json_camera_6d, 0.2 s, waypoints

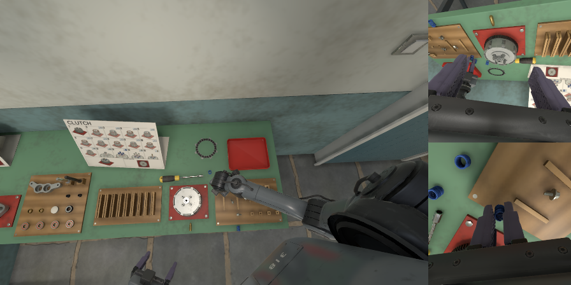R 29 232 968, 0 36 93, 74 62 -24, 16. L -191 425 687, 20 -18 96, -95 -29 14, 94. Base. Head -39 69. Camera 1804, 0 -36 -93
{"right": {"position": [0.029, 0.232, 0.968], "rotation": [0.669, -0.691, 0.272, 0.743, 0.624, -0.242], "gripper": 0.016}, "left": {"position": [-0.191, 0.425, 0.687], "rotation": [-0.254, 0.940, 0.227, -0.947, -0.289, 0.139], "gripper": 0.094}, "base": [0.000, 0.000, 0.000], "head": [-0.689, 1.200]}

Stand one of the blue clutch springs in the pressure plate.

{"right": {"position": [0.028, 0.216, 0.927], "rotation": [0.625, -0.724, 0.292, 0.780, 0.594, -0.197], "gripper": 0.000}, "left": {"position": [-0.191, 0.425, 0.687], "rotation": [-0.254, 0.940, 0.226, -0.947, -0.289, 0.138], "gripper": 0.094}, "base": [0.000, 0.000, 0.000], "head": [-0.689, 1.200]}
